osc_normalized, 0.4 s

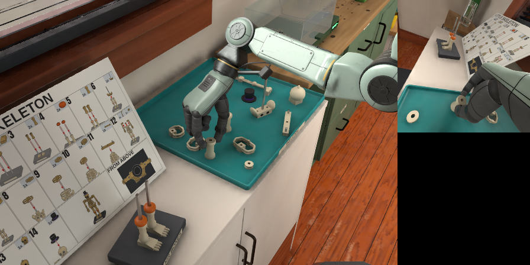R 517 46 61, -12 7 -99, 50 87 0, 12, tips 19 33 149, 21 75 150, 8 53 89, -13 48 79. Camera 165 718 694, 38 -68 -63, -87 -49 0

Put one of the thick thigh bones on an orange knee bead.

[0.000, 0.000, 0.030, 0.000, 0.000, 0.000, 1.00, 0.000, 0.038, -0.014, 0.007, -0.032, -0.012, 0.001, 0.004, -0.043, 0.000, 0.000, -0.024]
